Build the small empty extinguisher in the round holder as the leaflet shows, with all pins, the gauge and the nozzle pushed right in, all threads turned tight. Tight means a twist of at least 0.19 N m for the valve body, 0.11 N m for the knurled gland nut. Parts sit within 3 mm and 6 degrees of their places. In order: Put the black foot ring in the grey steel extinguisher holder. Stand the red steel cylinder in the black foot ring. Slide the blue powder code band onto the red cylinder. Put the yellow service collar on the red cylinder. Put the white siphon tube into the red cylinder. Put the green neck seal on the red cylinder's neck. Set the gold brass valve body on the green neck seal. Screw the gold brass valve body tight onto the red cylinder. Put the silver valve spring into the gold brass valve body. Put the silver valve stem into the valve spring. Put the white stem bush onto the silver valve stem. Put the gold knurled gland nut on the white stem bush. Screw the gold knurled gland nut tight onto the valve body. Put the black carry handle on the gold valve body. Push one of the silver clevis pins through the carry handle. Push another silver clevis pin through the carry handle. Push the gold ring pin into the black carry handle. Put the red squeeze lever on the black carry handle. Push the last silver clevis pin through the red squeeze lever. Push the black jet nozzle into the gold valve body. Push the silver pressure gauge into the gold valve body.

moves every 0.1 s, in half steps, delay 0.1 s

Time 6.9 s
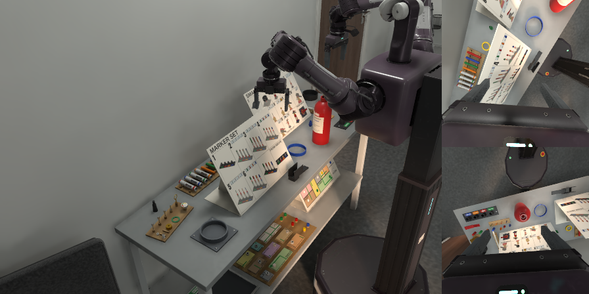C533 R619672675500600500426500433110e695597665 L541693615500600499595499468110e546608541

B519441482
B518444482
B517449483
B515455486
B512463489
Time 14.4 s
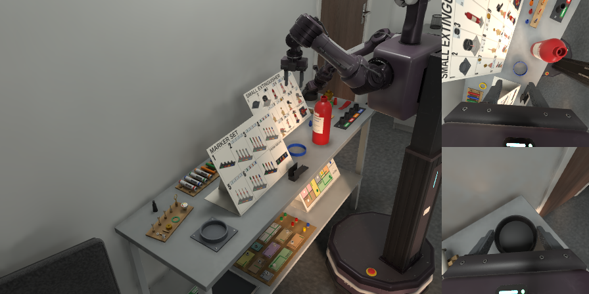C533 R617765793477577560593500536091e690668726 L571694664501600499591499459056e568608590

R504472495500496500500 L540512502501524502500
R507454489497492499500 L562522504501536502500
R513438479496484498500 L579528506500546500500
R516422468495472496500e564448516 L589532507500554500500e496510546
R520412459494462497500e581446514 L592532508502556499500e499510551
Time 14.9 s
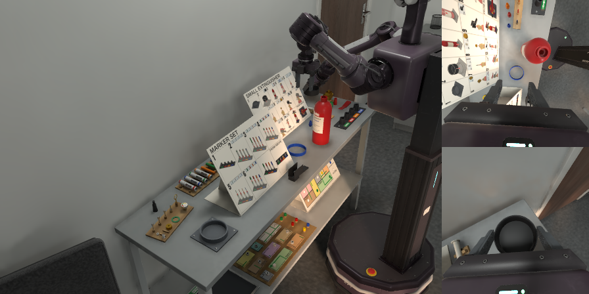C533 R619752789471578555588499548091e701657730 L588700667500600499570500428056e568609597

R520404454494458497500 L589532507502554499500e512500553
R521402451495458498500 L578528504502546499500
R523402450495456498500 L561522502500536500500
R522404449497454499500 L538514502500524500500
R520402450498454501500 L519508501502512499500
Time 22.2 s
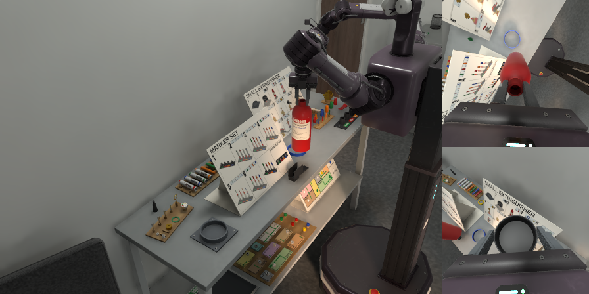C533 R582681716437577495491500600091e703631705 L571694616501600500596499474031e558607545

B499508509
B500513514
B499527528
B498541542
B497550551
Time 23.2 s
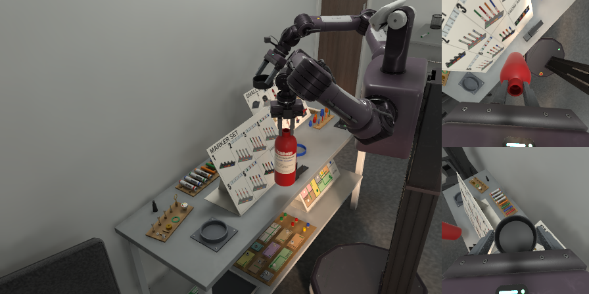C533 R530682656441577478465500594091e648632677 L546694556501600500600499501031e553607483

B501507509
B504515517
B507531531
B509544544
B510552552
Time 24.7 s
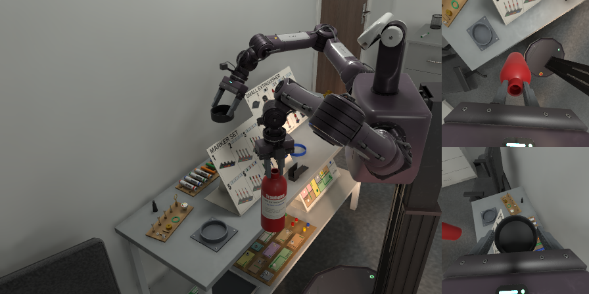C533 R488682591448577462441501581091e596632641 L529693500501600499596499527031e555607429

hold
hold
hold
R506502485
R504506463499500503500
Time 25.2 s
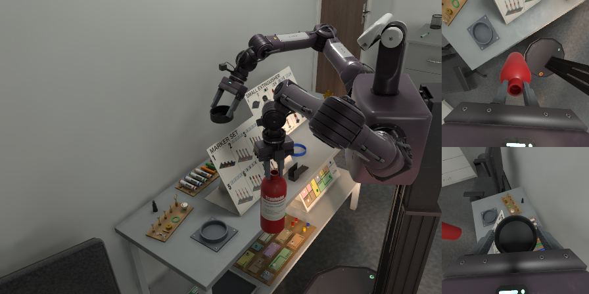C533 R487682590449577462441501581091e595632641 L529694498501600500596499527031e555607429

R507512434498500505500
R509514410495500507500
R509518398495500507500
R508524397495500507500e461496483
R505536399e450492476
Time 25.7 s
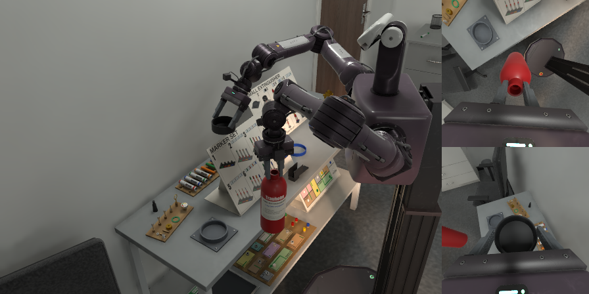C533 R489686572445573460441500581091e591633640 L529694498501600500596499527031e555607429

R500548406e438496468
R493562414e430504461
R489572424502498499500
R486578430502498496500
R482582436502500496500
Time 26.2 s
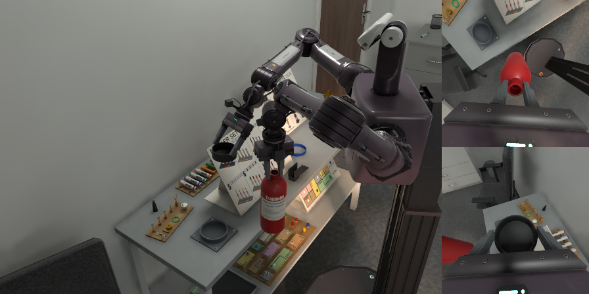C533 R488703545445573459440500580091e571634627 L529694498501600500596499527031e555607429

R481586442503500498500
R479588447503500498500e434538441
R480590452502500496500e441540439
R478592453
R475592456502500499500
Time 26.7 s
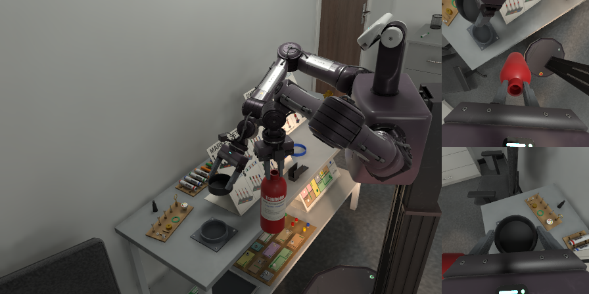C533 R483726530448576461440500580091e557641615 L529694498501600500596499527031e555607429

R475592459
R477586463
R480578468
R484556479
R490534490
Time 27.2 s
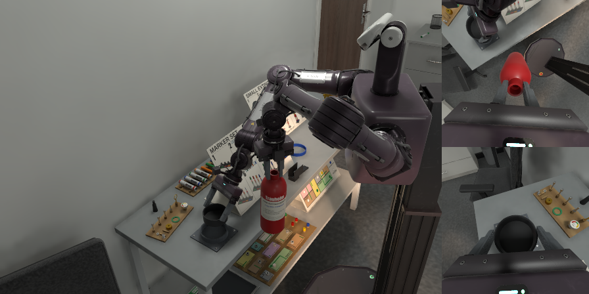C533 R476750518448577462440500580091e548657599 L529694498501600500596499527031e555607429

R496516498
R500506500
hold
hold
hold
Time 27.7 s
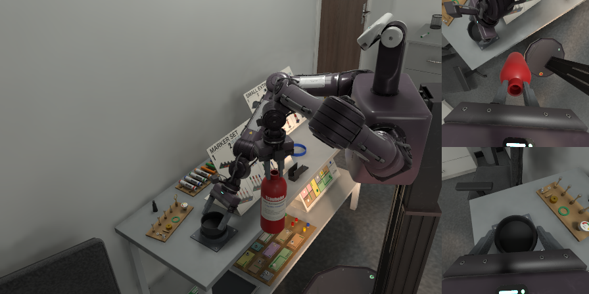C533 R474756516448576462440500580091e547661596 L529694498501600500596499527031e555607429

hold
hold
R502498503
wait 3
R503502501
R503506501499500503500
R503510501
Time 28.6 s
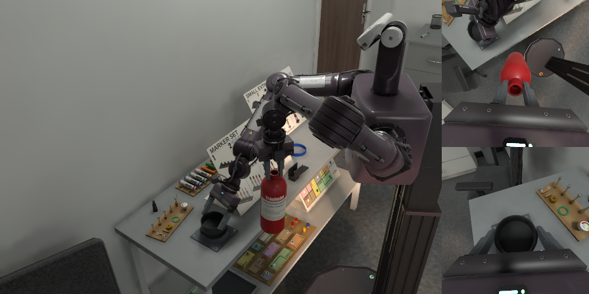C533 R474756516448576462440500580091e547662596 L529694498501600500596499527031e555607429

R503512501
R502508499498500501500
R503506501
R503506501
R503508501
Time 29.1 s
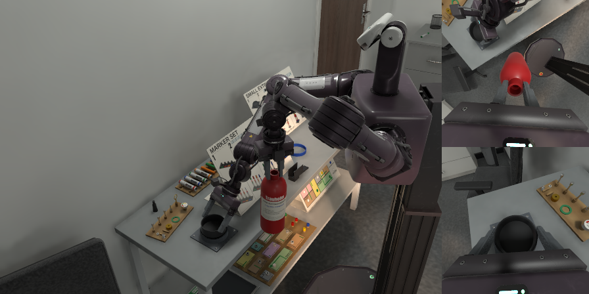C533 R474759516447575461441500580091e547664596 L529694498501600500596499527031e555607429

R503512501
R503514501
R503514501
R504512502e497508490
R504506502e498502492
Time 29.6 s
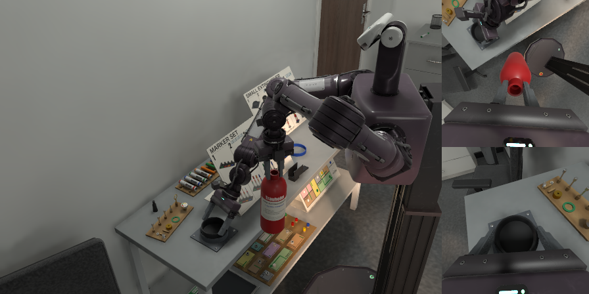C533 R474763516447575461441500580091e547667595 L529694498501600500596499527031e555607429

R503500501
hold
R503500501
hold
hold
R503500501500500500517
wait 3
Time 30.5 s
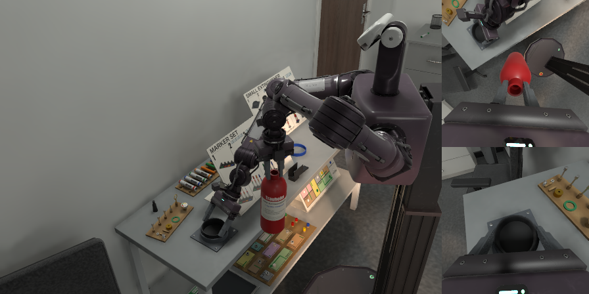C533 R474764516447575461440500580091e547667594 L529694498501600500596499527031e555607429

hold
hold
hold
hold
R504494502
R508488507
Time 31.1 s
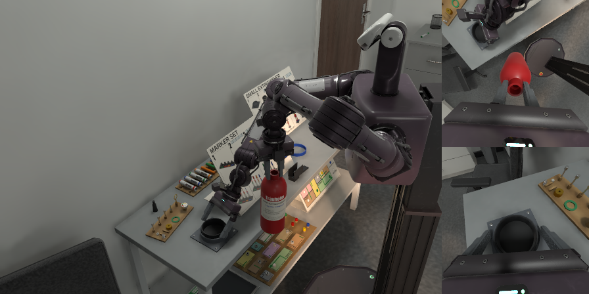C533 R474764516447576461440500580108e547667594 L529694498501600500596499527031e555607429

R515476510
R521462513
R528444514498498501500
R533426514496494505500
R540416519492490507500
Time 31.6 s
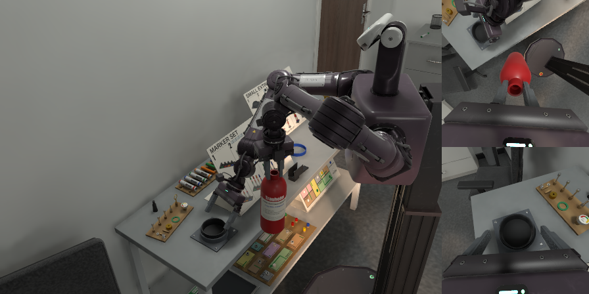C533 R479754519447575460440500580108e548661600 L529694498501600500596499527031e555607429

R550416524489484509500
R563426534487480510500e550462577 L498492504500498500500
R571440545485480511500e567472586 L488486507500494500500
R575454552485480511500e582502592 L468478516500484500500
R580466556486480508500e599530594 L443468525501474502500
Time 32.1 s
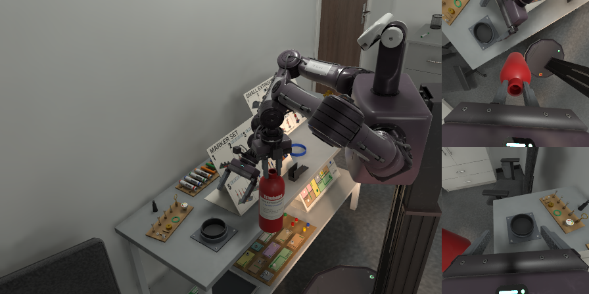C533 R497733530449564442426503568108e565650627 L525692499502600500594499533031e554606432

R581474562489482509500e610534585 L422468533499466503500
R581484567489484509500e616530572 L412476536501462502500
R580488568491484508500e617522556 L406486537501460502500
R581496567492484507500e619518541 L405502535501458502500
R580498568492486507500e622518530 L407518534501460502500
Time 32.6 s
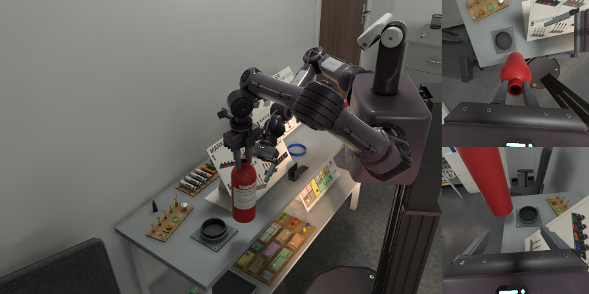C533 R518729549455554429417503555108e598657646 L500688509501600500577499564031e546606449

R579502570491486505500 L410534532501460502500
R578504573493486504500 L418542530501464502500
R576506574496488505500 L426546528499468503500
R576508574496488505500 L443540521499474503500
R575510575496488505500 L465528511501484502500
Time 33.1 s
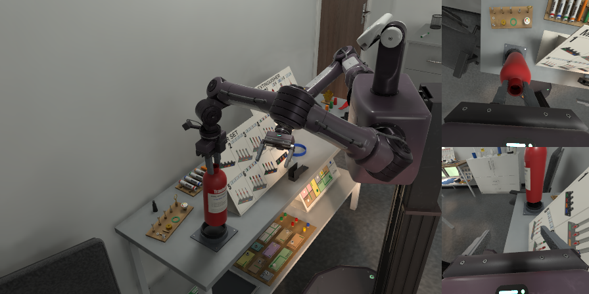C533 R536729567460547422411501546108e624659649 L480699516501600499554500584031e537616465

R571512577496490505500 L481514504501492502500
R569512578497492502500 L492504498501496502500
R566514580
R560514578500498500500e539494487 L503496498500498500500
R548512565e524496489 L503496498
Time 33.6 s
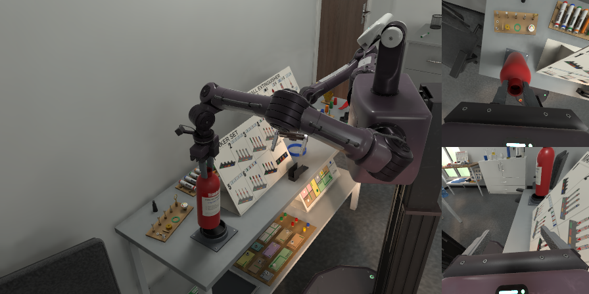C533 R554732589463544418409500541108e645658644 L475702518500600500549500587031e535621470

R533508546e509496495
R519506526
R509500508
hold
hold
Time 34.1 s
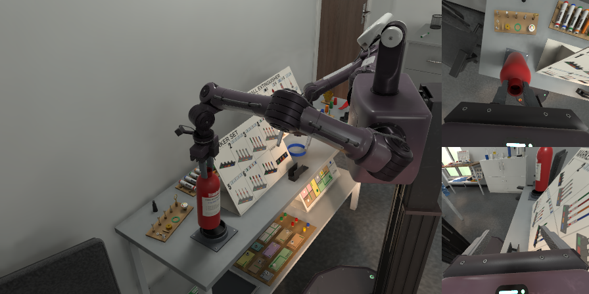C533 R559734598464544418408500540108e650657642 L475702518500600500548500588031e535621471

hold
hold
R502500499
R502500496
R502500495
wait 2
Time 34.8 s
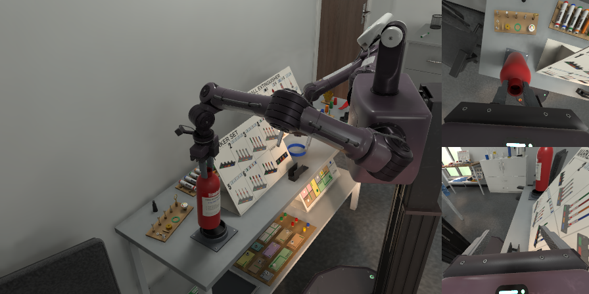C533 R559734598464544418408500540108e650657642 L475702518500600500548500588031e535621471

hold
L502498496499498498500
L502500496498496497500
L504502495498494497500
L503504494497492495500
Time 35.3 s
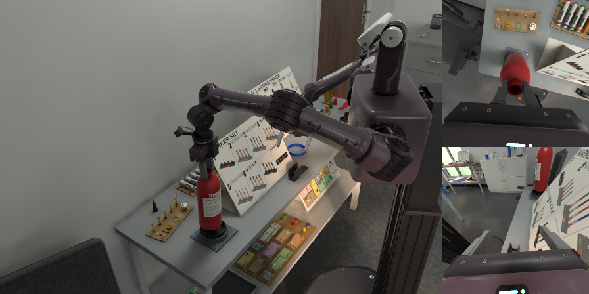C533 R559734598464544418408500540108e650657642 L475703518502600499546500589031e534622472

L503506494499492494500
L502504496498494497500
L502498496499496498500
L504496495499498498500
hold
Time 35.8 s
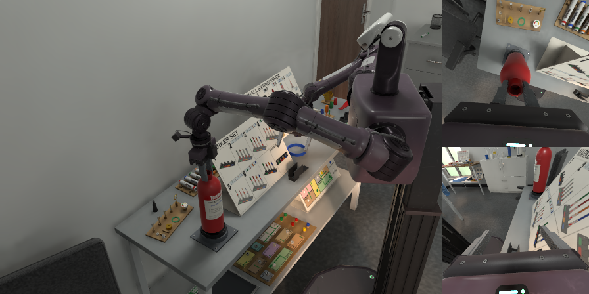C533 R559734598464544418408500540108e650657642 L475705517507600497541500591031e534624476

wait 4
L504494495
hold
hold
L505496497
hold
hold
L504498495
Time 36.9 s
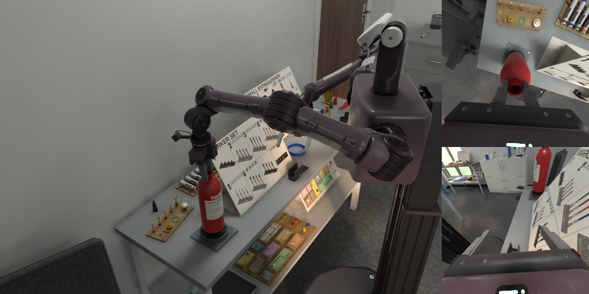C533 R559734598464544418408500540108e650657642 L475705517507600497541500591031e534624476

L504500495
L502502496
L503504498
L505504497
L505504497
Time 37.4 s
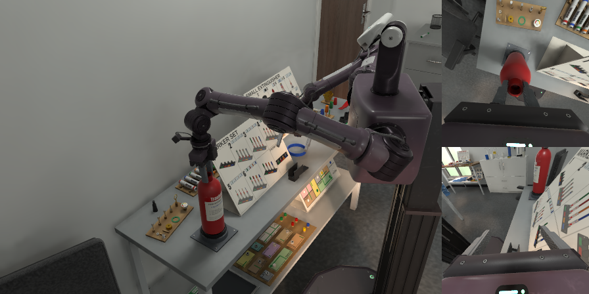C533 R559734598464544418408500540108e650657642 L475707517507600497541500591031e533625476

L504502495
L502500496
hold
L503498498
hold
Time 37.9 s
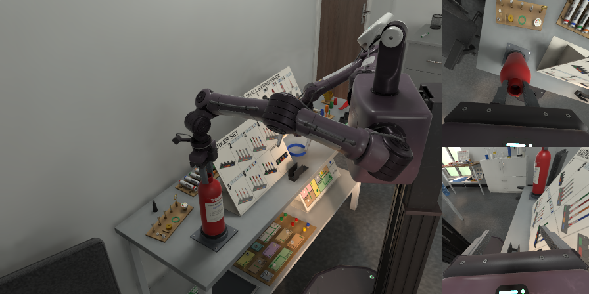C533 R559734598464544418408500540108e650657642 L475708517507600497541500591031e533626476

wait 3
L502500496
L504504495
L505510497
L502518496
L502526496
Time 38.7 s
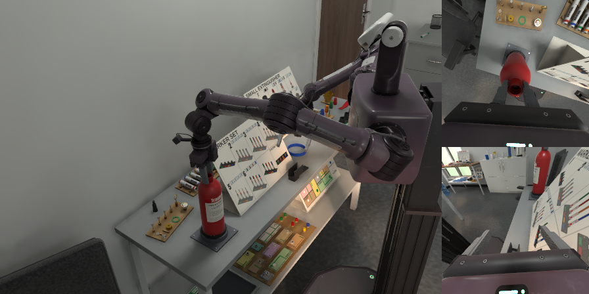C533 R559734598464544418408500540108e650657642 L475708517507600497541500591031e533626476

L502518495
L505506497
L506502499e501502511
L506500499e501502511
L503498498e501504511
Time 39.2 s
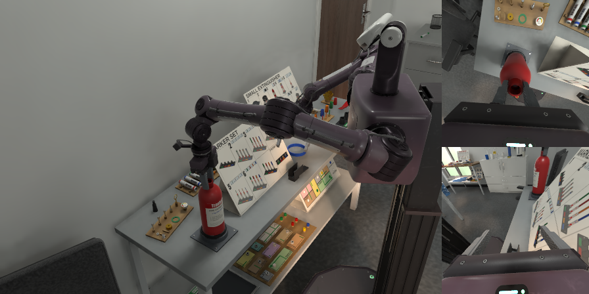C533 R559734598464544418408500540108e650657642 L475714517507600497541500591031e532628475

Le500504509
hold
hold
hold
L502502496500500500519
hold
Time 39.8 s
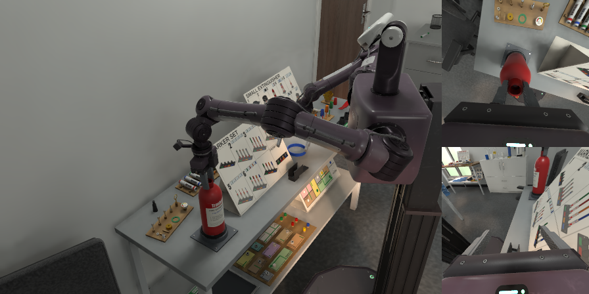C533 R559734598464544418408500540108e650657642 L475714517507600497541500591031e532628475

hold
hold
hold
hold
R503496498499500498500
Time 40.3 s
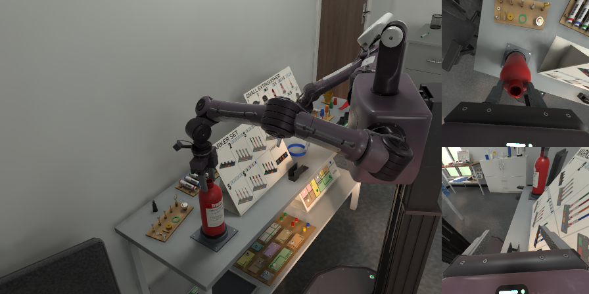C533 R559734598464544418408500540108e650657642 L475714517507600497541500591050e532628475

R503488501496506489500 L503490498
R499478503491512475500 L503480498
R496462509484524456500e513510495 L504464495
R496450514478534441500e519512489 L507456489501502502500
R499448519473538432500e512510493 L522460474501506502500
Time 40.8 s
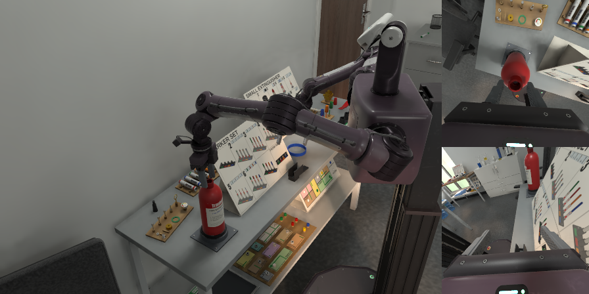C533 R558727601464546419422533553108e654658640 L476707517506600497542500591050e533625474

R503452521472542426500e507506496 L538474453504510502500
R505458525471544424500e503508498 L548500434504514502500
R506464527469544425500e498508504 L554524421502516503500
R509472532470546427500e498506504 L549546420502518503500
R512480534472546426500e495506503 L540562425502518503500
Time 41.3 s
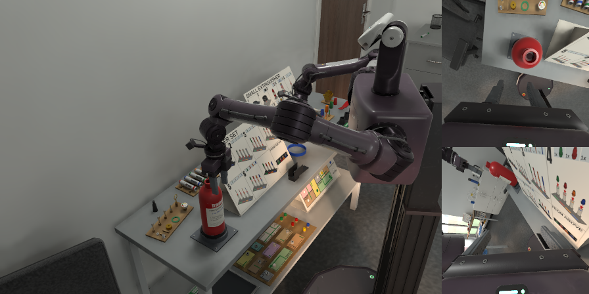C533 R560716608465551421491582557108e656661639 L488710499503600499554500584050e536620448

R513488536472546426500e491504508 L529576429502516503500
R514492538470546427500 L520584434503514501500e500548438
R517496539471548429500e490486506 L510584444503510501500e492564449
R518502540471548429500e491470508 L500582456501506502500e488564466
R521508541471548429500e486466508 L495564471e487544489
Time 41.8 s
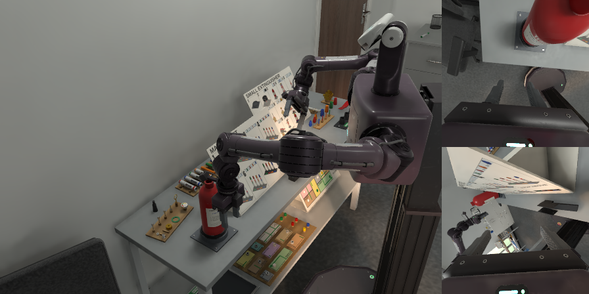C533 R563715620467554423567571521108e654658640 L492732484501600500563499578050e536633431

R521512541471550429500e484470509 L496542484e490532499
R522516543471550429500e484474509 L499518494e493520499
R524520542472550431500e480478509 L501504497
R524524539471550432500e479480512
R524528539471552432500e476484511
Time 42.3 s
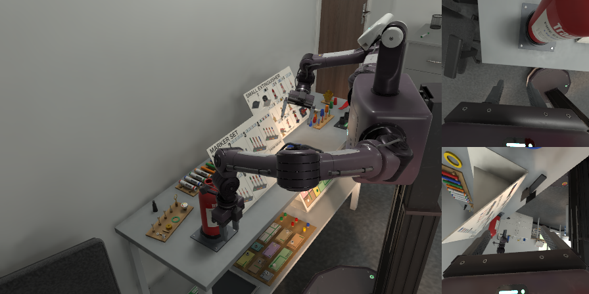C533 R569720632467556424594511468108e650651642 L492738482501600500563500578050e535637430

R523530540471552432500e472490511
R522532538471552432500e467494512
R521536537470552430500e465500515
R520538535470552430500e460506515
R518540531471552432500e465510515
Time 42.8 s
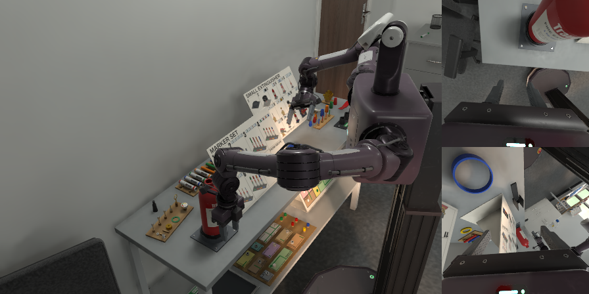C533 R574729642468557425558449437108e644649644 L492738482501600500563500578050e535637430

R517540530469552433500
R517542527469552433500
R516544523469552433500
R512544521469552433500
R509544516469552433500
